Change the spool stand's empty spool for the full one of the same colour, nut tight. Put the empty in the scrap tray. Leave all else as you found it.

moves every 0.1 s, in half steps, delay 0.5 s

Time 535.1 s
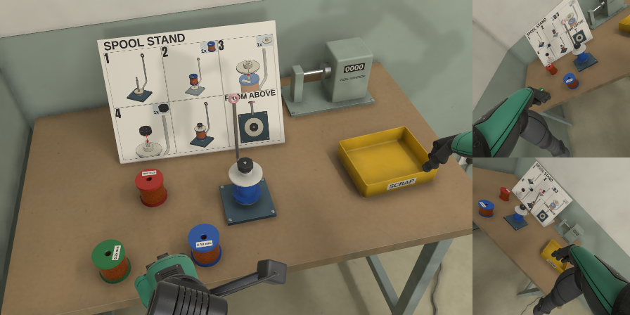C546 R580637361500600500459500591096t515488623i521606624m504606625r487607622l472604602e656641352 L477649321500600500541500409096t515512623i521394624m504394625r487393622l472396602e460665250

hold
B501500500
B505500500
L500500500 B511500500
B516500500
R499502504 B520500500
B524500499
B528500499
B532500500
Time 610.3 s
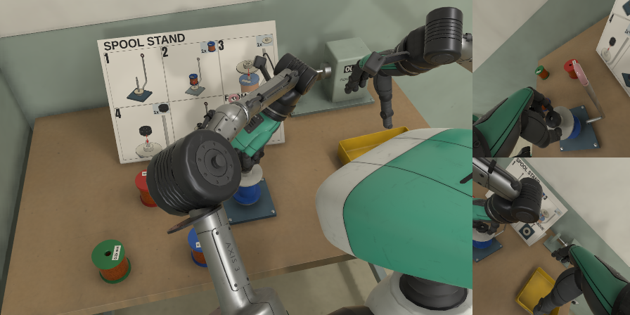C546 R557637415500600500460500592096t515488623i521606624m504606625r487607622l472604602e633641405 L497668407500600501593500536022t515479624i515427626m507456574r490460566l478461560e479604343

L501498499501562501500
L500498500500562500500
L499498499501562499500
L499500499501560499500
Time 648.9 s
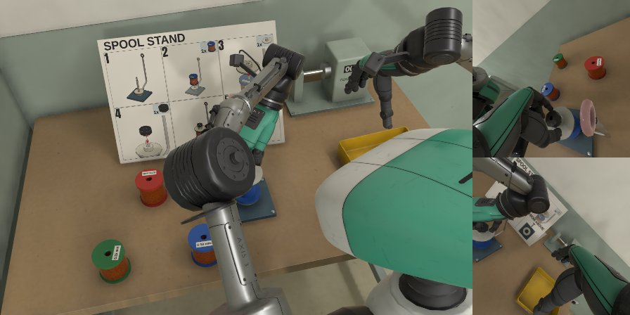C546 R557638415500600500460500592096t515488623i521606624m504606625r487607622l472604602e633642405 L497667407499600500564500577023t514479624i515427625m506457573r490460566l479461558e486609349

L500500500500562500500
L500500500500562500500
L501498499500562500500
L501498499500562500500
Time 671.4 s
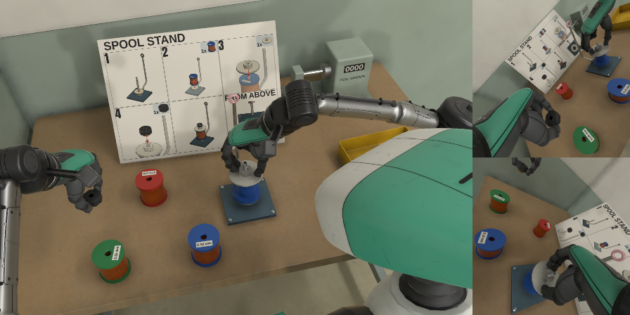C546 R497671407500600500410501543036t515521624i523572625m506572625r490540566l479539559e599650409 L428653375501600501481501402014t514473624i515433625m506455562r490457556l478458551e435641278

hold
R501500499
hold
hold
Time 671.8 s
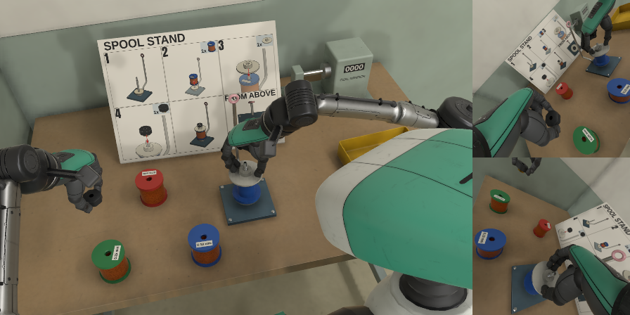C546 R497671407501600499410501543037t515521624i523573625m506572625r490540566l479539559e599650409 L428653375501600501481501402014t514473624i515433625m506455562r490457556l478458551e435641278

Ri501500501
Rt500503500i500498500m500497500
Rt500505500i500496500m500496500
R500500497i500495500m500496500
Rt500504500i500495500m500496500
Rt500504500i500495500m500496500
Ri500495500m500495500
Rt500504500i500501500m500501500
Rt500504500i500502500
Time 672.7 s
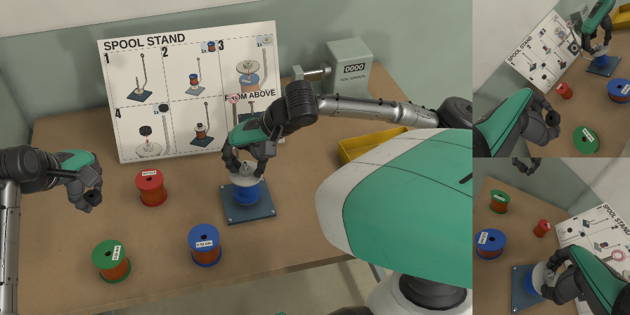C546 R497671407500600500410500543033t515523624i524571625m506570625r490540566l479539559e599650409 L428653375501600501481501402014t514473624i515433625m506455562r490457556l478458551e435641278

Rt500504500m500501500
Rt500501500
Rt500504499i500497499m500497499r500500499
Rt501509497i499494499m500494498r500500497l500500498
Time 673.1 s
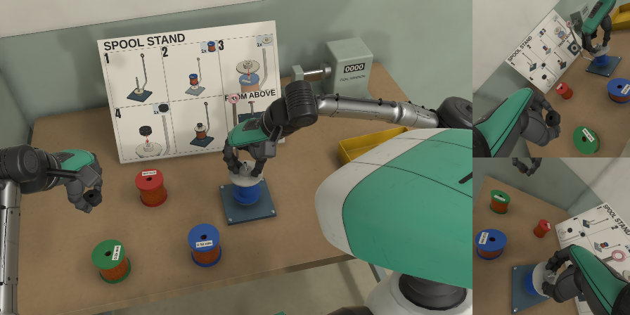C546 R497671407500600500410500543023t515528624i524565625m506566625r490540566l479539559e599650409 L428653375501600501481501402014t514473624i515433625m506455562r490457556l478458551e435641278

Rt501513496i499493498m500493497l501500497
Rr500500497
Ri499494499m500493498r500500497l501501497
Rr500500497
Rr500500497l500500498
Rr500500497l500500498
hold
R500498500r500501498l500501498
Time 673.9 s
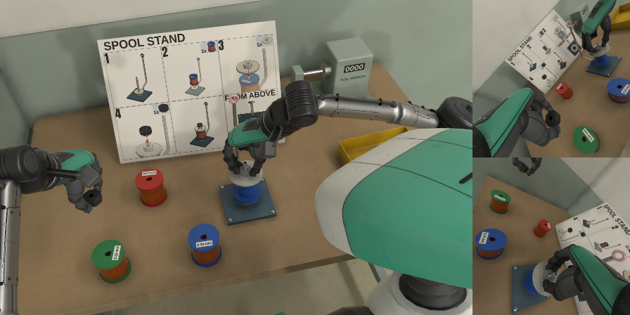C546 R497671407500600500410501543019t516532624i524565625m506566625r490540563l479539557e599650409 L428653375501600501481501402014t514473624i515433625m506455562r490457556l478458551e435641278

R500492500
R501484499
R501476499r499501499l500501499
R503472500
R503470500
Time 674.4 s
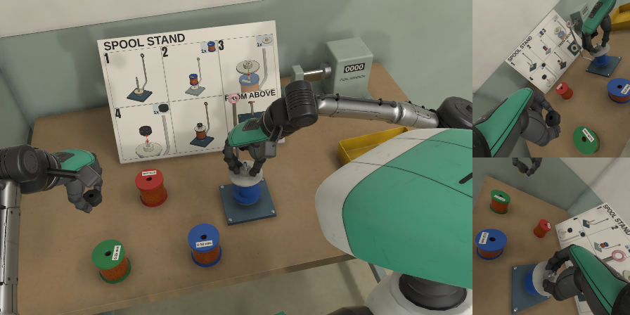C546 R497671407500600500410500543018t515532624i523564625m506566625r490540559l479540553e599650409 L428653375501600501481501402014t514473624i515433625m506455562r490457556l478458551e435641278

R501468499r500501499
R499466499
R500466500
R504466501
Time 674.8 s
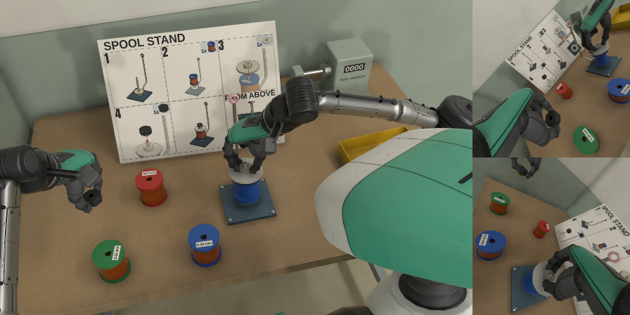C546 R497669407500600500410501544019t516532624i523564625m506566625r490541557l479541552e599649409 L428653375501600501481501402014t514473624i515433625m506455562r490457556l478458551e435641278

R510468504
R519476507
R528486508
R538494512
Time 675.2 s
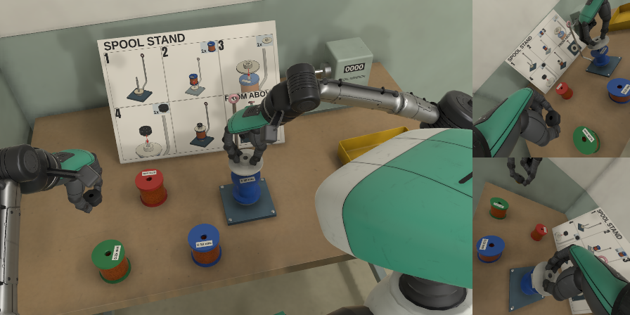C546 R497662407500600499410501543019t516532624i523564625m506566625r490542556l478542551e597646409 L428653375501600501481501402014t514473624i515433625m506455562r490457556l478458551e435641278

R543498516
R546500516e545504502
R547500515e547502500
R550498515
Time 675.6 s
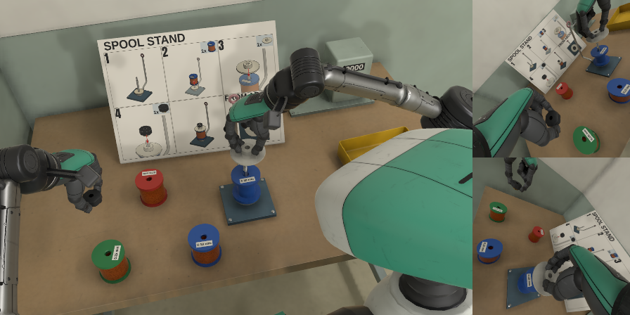C546 R499656408500600500410501543019t516532624i523564625m506566625r490542556l478542551e598643409 L428653375501600501481501402014t514473624i515433625m506455562r490457556l478458551e435641278

R550500515
R548500513
R545504510
R541510509
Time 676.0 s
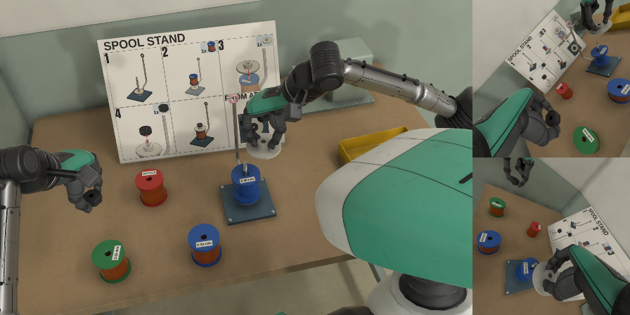C546 R508655411500600500410500544019t516532624i523564625m506566625r490542556l478542551e606644410 L428653375501600501481501402014t514473624i515433625m506455562r490457556l478458551e435641278

R534522508
R526532508
R520538508
R520542505t499512497r500501499
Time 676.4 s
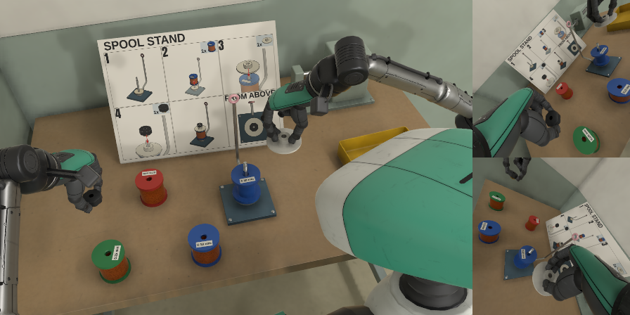C546 R519655414500600500410500543019t516532624i523564625m506566625r490542556l478542551e616646409 L428653375501600501481501402014t514473624i515433625m506455562r490457556l478458551e435641278

R521544504
R520542505
R517540505
R513540504e525510491
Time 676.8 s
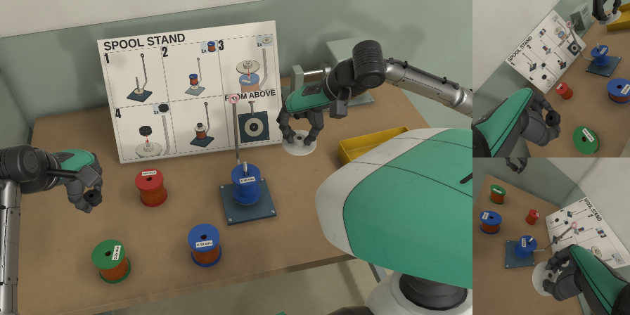C546 R526660416500600500410500543019t516532624i523564625m506566625r490542556l478542551e624650408 L428653375501600501481501402014t514473624i515433625m506455562r490457556l478458551e435641278

R508540500t502512496i500495498
R506540500
R503540500
R500536500
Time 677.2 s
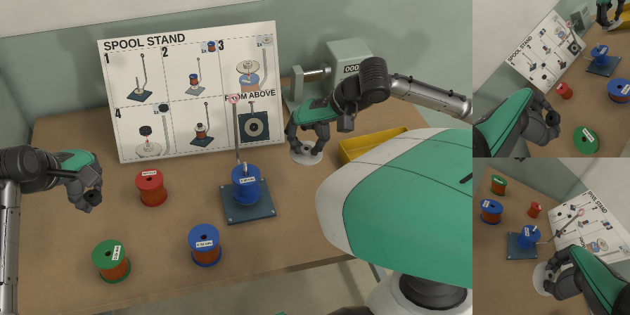C546 R530669417500600500410500543018t514532624i523564625m506566625r490543556l478542551e630654406 L428653375501600501481501402014t514473624i515433625m506455562r490457556l478458551e435641278

R500534500
R500532500
R500530500
R500526500
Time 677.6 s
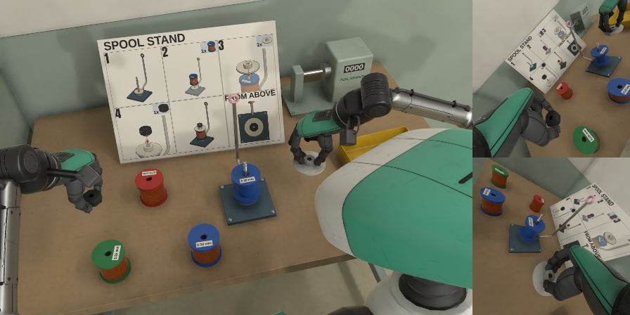C546 R532678418500600500410501543018t514532624i524564625m506566625r490543556l478542551e635657404 L428653375501600501481501402014t514473624i515433625m506455562r490457556l478458551e435641278

R499522499
R499520501
R499520501t503512497
R501512501
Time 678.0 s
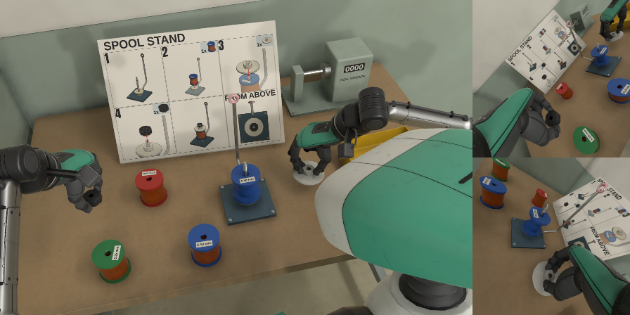C546 R532686418501600499410501543018t514532624i524564625m506566625r490543556l478542551e636660403 L428653375501600501481501402014t514473624i515433625m506455562r490457556l478458551e435641278

hold
hold
hold
Lt502488498i502514496
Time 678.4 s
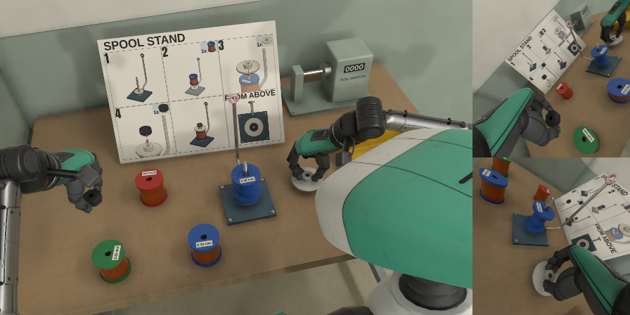C546 R532691418500600500410501543018t514532624i524564625m506566625r490543556l478542551e637663403 L428653375501600501481501402014t514473624i515433625m506455562r490457556l478458551e435641278

hold
R500502500
R500504500
R500504500
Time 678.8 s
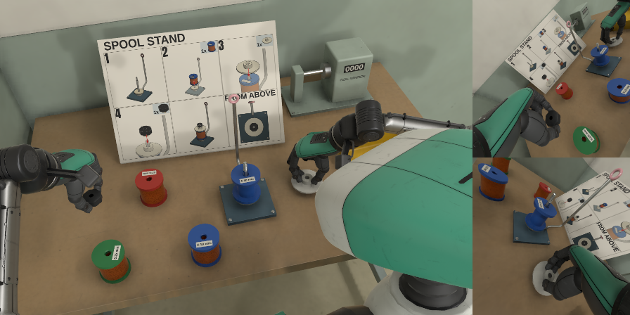C546 R532693418500600500410501543018t516532624i524564625m506566625r490543556l478542551e637663403 L428653375501600501481501402014t514473624i515433625m506455562r490457556l478458551e435641278

R500502500
R501502499t500512496i498494498
R501504499
R501504499
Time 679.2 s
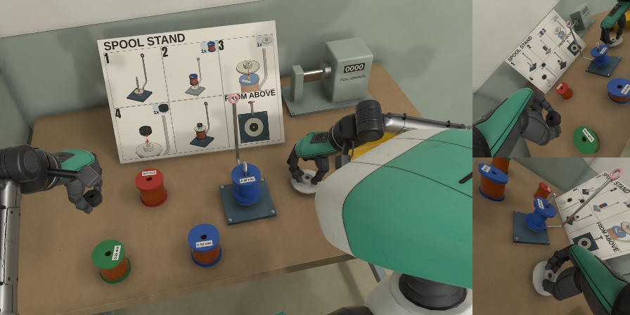C546 R532693418500600500410501543018t516532624i524564625m506566625r490543556l478542551e637663403 L428653375501600501481501402015t515474625i515434625m506455562r490457556l478458551e435641278

R501504499
R501504499
R500504500
R500504500
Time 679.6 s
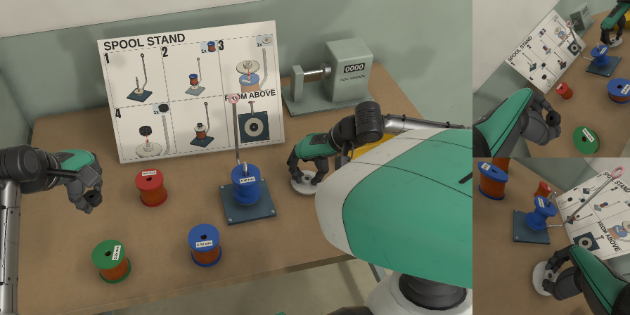C546 R532694418500600500410501543018t516532624i524564625m506566625r490543556l478542551e637664402 L428653375501600501481501402015t515474625i515434625m506455562r490457556l478458551e435641278

R500504500
R500498500
hold
hold
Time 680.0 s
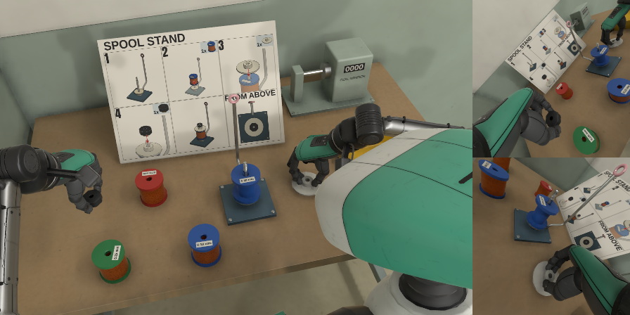C546 R532695418500600500410501543018t515532624i523564625m506566625r490543556l478542551e637664402 L428653375501600501481501402015t515474625i515434625m506455562r490457556l478458551e435641278

R501500499
hold
Lt500487496
Rt501509497i500495499m500495498
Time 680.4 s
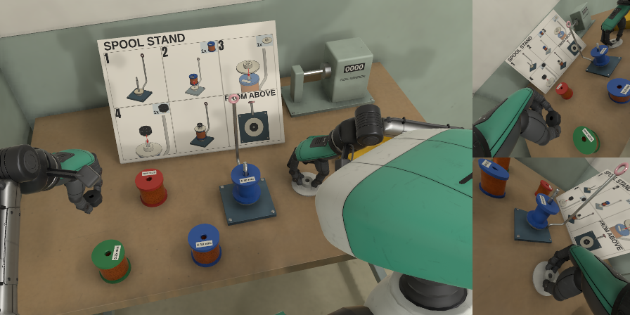C546 R532695418500600499410501543018t515532624i523564625m506566625r490543556l478542551e637664402 L428653375501600501481501402015t515474625i515434625m506455562r490457556l478458551e435641278

Rt500504499i500498499m500498499
Rt500499500i500501500m500501500
Rt500499500m500501500
Rt500498500i500502500m500502500
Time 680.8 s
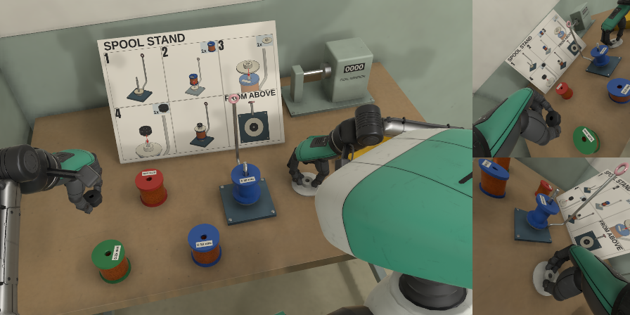C546 R532695418500600500410501543018t515532624i523564625m506566625r490543556l478542551e638664402 L428653375501600501481501402015t515474625i515434625m506455562r490457556l478458551e435641278

Rt500498500i500502500m500502500
Rt500494500i500505500m500505500r500500501l500500501
Rt500491500i500505500m500505500r500498504
Rt500490500r500499504l501498505
Rt500495500r500498506l500499503
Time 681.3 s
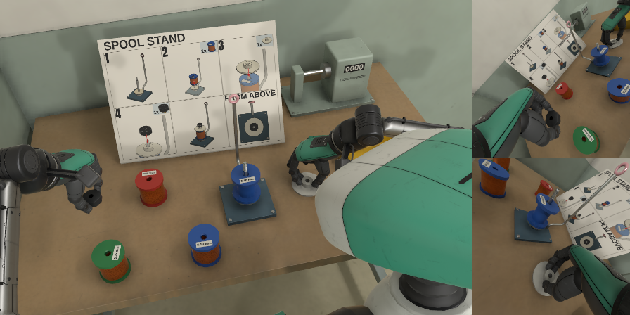C546 R532695418500600500410501543022t515530624i524566625m506568625r490543556l478542551e638664402 L428653375501600501481501402015t514474624i515434625m506455562r490457556l478458551e435641278

Rt500499500m500501500r500499505l501497504
Rt500502500r500500504l501498503
Ri500501501r500500502l501499503
Rm500499501r500500503l500501503
Rt500504500i500499500m500498500r500500501l500501501
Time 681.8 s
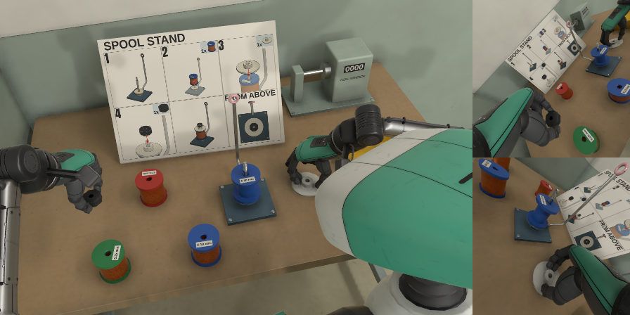C546 R532695418500600500410501543036t515521624i524571625m506573625r490541559l478541553e638664402 L428653375501600501481501402015t514474624i515434625m506455562r490457556l478458551e435641278

R500498500t500497500i500504500m500502500r500500501l500500501
R500490500t500490501i500510500m500509500
R501476499t500484500i500515500m500514500
R500464497t500482500i500516500m500516500
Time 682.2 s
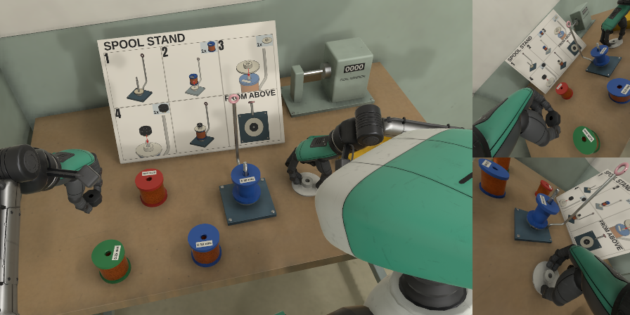C546 R532695418500600500410501543036t515521624i524572625m506573625r490540565l479539559e638664402 L428653375501600501481501402015t514474624i515434625m506455562r490457556l478458551e435641278

R499458499t500484500i500515500m500515500
R497452500m500510500
R497448500
R491446497
R484442496
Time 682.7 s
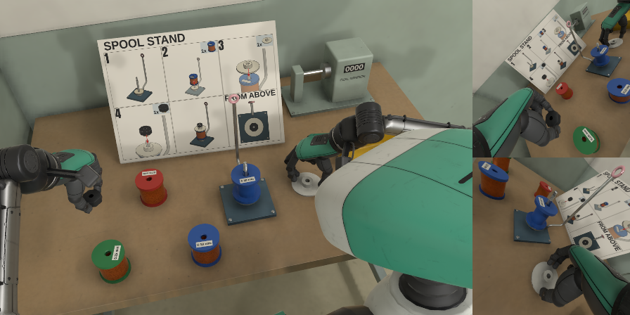C546 R533693418500600500410501544053t515513625i524581625m506581625r490540566l479539560e637664402 L428653375501600501481501402015t514474624i515434625m506455562r490457556l478458551e435641278

R477440492
R474438489
R470436488e459466514
R467438488
